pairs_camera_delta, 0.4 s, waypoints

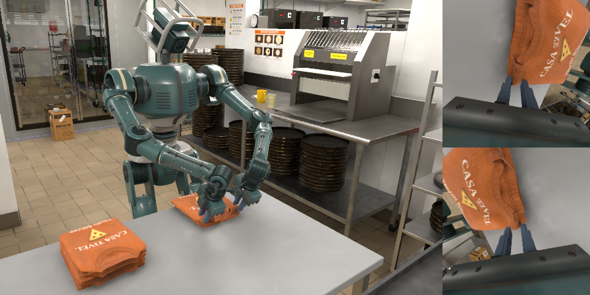R -61 241 1241, -29 71 65, 48 69 -54, 20. L 65 217 1331, -29 70 65, -48 -69 53, 20. Base. Camera 675, 2 -95 -32

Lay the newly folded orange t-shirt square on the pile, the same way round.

R: position x=+14 y=-3 z=-21 rotation rx=-5.3 ry=+1.0 rz=-3.4 grip=-1 | L: position x=+13 y=-3 z=-22 rotation rx=-5.1 ry=+1.1 rz=-3.7 grip=-1 | base forward=+1 left=+0 turn_left=+0.0
